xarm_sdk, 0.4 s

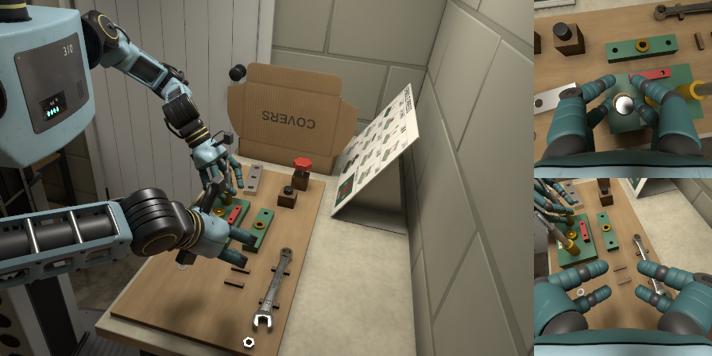R 482 -154 992, 37 68 -64, 88 -48 0, 30, tips 19 -23 109, 19 23 109, -19 23 109, -19 -23 109. L 439 97 927, 59 -22 -78, -35 -94 0, 18, tips 19 17 131, 19 -17 131, -19 -18 131, -19 18 131. Base. Camera 563 -669 1443, -4 85 -52, 99 9 7
right.set_servo_cartesian([482.1, -154.5, 991.8, -179.8, -50.4, 61.2])
right.set_gripper_position(229)
right.move_thumb(18.6, -23.3, 109.2)
right.move_index(18.6, 23.0, 108.8)
right.move_middle(-18.6, 22.8, 108.9)
right.move_ring(-18.6, -22.6, 109.1)
left.set_servo_cartesian([438.9, 96.7, 927.2, 179.7, -39.1, -20.1])
left.set_gripper_position(138)
left.move_thumb(18.6, 17.3, 131.0)
left.move_index(18.6, -17.1, 130.7)
left.move_middle(-18.6, -18.2, 131.2)
left.move_ring(-18.6, 18.1, 131.2)
base.move(0.0, 0.0, 0.0)

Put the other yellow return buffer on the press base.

right.set_servo_cartesian([481.9, -154.5, 991.9, -179.8, -50.4, 61.2])
right.set_gripper_position(232)
right.move_thumb(18.6, -23.1, 109.8)
right.move_index(18.6, 23.5, 108.6)
right.move_middle(-18.6, 23.1, 109.0)
right.move_ring(-18.6, -22.9, 109.2)
left.set_servo_cartesian([438.9, 96.7, 927.4, 179.7, -39.1, -20.1])
left.set_gripper_position(349)
left.move_thumb(18.6, 31.3, 131.0)
left.move_index(18.6, -31.1, 130.7)
left.move_middle(-18.6, -14.2, 126.3)
left.move_ring(-18.6, 14.2, 126.1)
